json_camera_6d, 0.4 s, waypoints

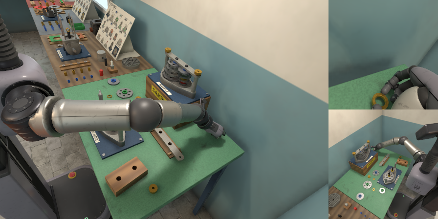R 230 107 851, 10 40 91, 89 38 -26, 11, tips 14 22 90, 15 54 92, 5 37 57, -9 35 50. Base. Camera 636, 10 -74 -67
{"arm": {"position": [0.230, 0.107, 0.851], "rotation": [0.450, -0.836, 0.314, 0.887, 0.379, -0.263], "gripper": 0.011, "thumb": [0.014, 0.022, 0.090], "index": [0.015, 0.054, 0.092], "middle": [0.005, 0.037, 0.057], "ring": [-0.009, 0.035, 0.050]}, "base": [0.000, 0.000, 0.000]}

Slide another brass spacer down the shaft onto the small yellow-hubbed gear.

{"arm": {"position": [0.237, 0.059, 0.808], "rotation": [0.448, -0.837, 0.314, 0.888, 0.378, -0.262], "gripper": 0.008, "thumb": [0.014, 0.024, 0.089], "index": [0.015, 0.051, 0.091], "middle": [0.005, 0.037, 0.057], "ring": [-0.009, 0.035, 0.050]}, "base": [0.000, 0.000, 0.000]}
